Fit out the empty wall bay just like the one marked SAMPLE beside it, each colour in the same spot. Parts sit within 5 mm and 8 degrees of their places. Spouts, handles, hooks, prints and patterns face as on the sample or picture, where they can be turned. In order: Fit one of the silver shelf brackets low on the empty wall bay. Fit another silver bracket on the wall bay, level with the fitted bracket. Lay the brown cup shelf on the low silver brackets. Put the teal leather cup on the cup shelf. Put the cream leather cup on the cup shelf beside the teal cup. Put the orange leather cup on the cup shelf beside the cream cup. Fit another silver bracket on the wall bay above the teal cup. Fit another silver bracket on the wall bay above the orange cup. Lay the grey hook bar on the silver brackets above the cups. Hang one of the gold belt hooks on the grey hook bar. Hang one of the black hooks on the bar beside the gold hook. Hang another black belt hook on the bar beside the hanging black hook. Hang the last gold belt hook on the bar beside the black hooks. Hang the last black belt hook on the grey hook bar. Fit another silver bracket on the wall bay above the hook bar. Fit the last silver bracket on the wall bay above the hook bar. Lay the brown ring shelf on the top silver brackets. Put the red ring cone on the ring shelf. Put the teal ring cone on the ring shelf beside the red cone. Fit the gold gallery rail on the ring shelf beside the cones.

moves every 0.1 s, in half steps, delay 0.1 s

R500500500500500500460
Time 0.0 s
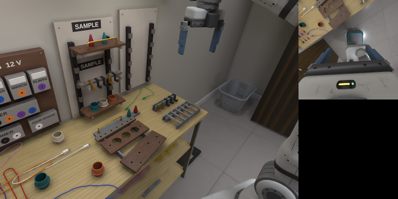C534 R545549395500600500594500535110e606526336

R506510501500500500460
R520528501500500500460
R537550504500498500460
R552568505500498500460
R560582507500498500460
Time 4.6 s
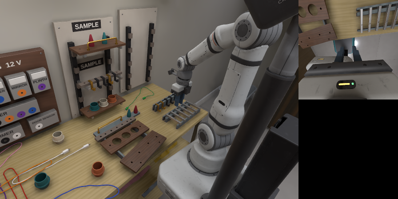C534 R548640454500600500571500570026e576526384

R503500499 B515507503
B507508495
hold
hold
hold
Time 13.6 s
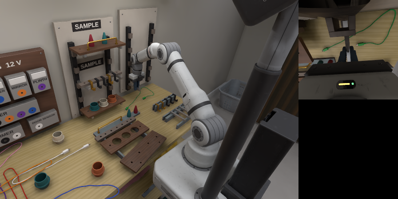C534 R492674540500600501569499572013e531576466

hold
hold
hold
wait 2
R501480498
R503460499
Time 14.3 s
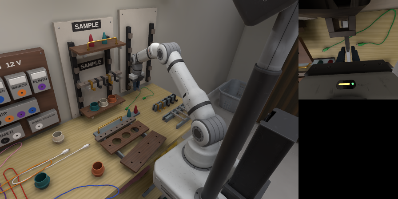C534 R492673540500600500569500572019e531576465

R506446497
R514450494
R539470482502500501500
R565492472503500504507
R589508461503500504500
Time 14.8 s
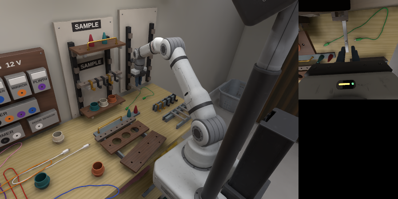C534 R499664537499600502569499572020e537566461

R597512459503500504500
R601514456503500504500
R603514456504500505500
R605514457
R602514457504500502500
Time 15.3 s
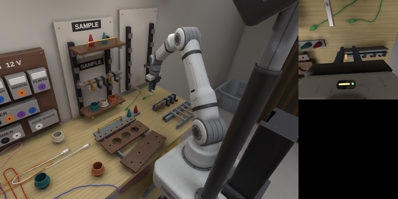C534 R525667526495600505569500572026e551552454

R601514456503500504500
R602514457504500505500
R602514457
R602514457504500502500
R601514456503500504500
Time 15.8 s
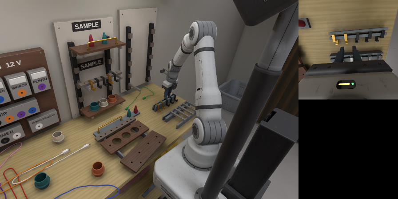C534 R553672514492599508569500572026e564545448

R603514456504500505500
R602514457
R600514458504500502500
R585514464504500502500
R571514470503500504500
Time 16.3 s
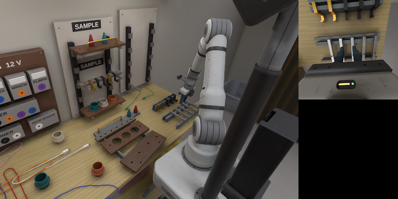C534 R576675505488599512569500572026e577542443

R547522480
R529528488
R512522495
R504508497
hold
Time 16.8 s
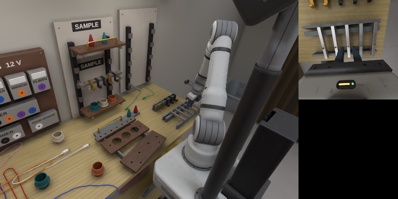C534 R583680502487598512569500572026e582544445

hold
hold
R500514500
R502528501
R502538501
R500538500
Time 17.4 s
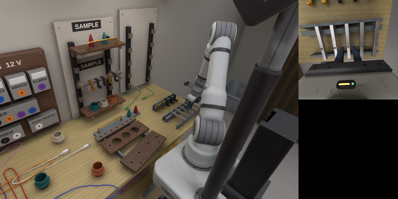C534 R583684502487598512569500572026e582546449

R500536500
R500532500
R500520500
hold
hold
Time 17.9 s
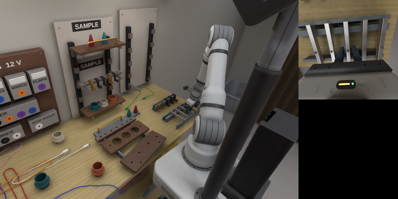C534 R583691502487598512569500572026e583550454

R500500500500500500474
hold
hold
R500498500
hold
